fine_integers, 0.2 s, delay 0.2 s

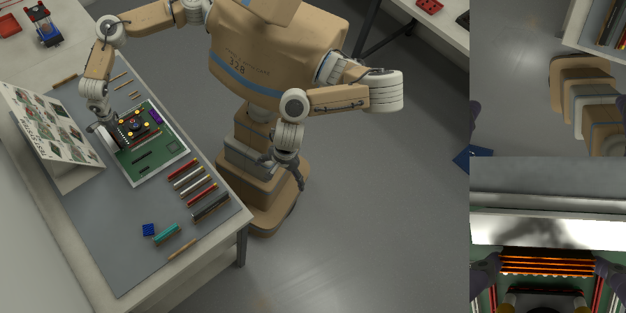R 431 -427 58, 0 0 -100, -33 -94 0, 80, tips 0 -49 146, 0 48 146. L 368 255 361, 0 0 -100, 0 -100 0, 126, tips 0 75 146, 0 -74 147. Base. Camera 842 410 1388, -39 -26 -88, -54 84 0
43103,-42699,5809,-30935,5299,68,8027,0,-4932,14573,0,4755,14629,36807,25484,36050,-31415,15,12,12610,0,7456,14602,0,-7404,14656,0,0,0

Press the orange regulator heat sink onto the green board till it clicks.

42991,-42821,4877,-30961,5280,114,6520,0,47,13140,0,-1916,11695,36871,25505,36014,-31416,16,33,12610,0,7456,14602,0,-7404,14656,-11,-16,1
